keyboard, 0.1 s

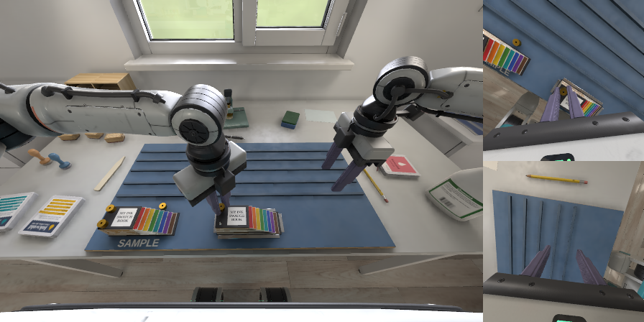R 256 370 270, 0 100 0, 1 0 -100, 66. L -52 377 183, 0 100 0, 73 0 68, 18. Base. Head 0 49. Camera 457, 0 75 66, 100 0 0

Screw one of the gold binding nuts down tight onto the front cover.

L> q1 x5
